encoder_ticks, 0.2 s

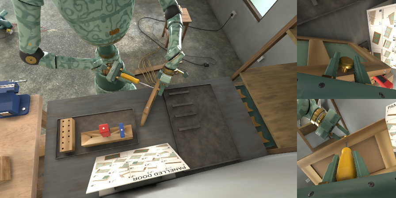R joints 9 34 -70 100 73 47 121, 372 -56 234, 87 49 1, 48 -85 -23, 31. L joints 48 15 -57 74 74 -83 -82, 527 32 233, 23 -36 -91, 45 -79 42, 30. Torso joints 558. Base. Camera 743 -330 961, -27 34 -90, 62 78 11
2150,2439,1252,3189,2879,2588,3430,31,2594,2214,1404,2893,2895,1108,1115,30,558,0,0,2048

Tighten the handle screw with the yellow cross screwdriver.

2154,2435,1251,3184,2874,2589,3439,21,2593,2213,1403,2894,2897,1107,1116,0,558,0,0,2048
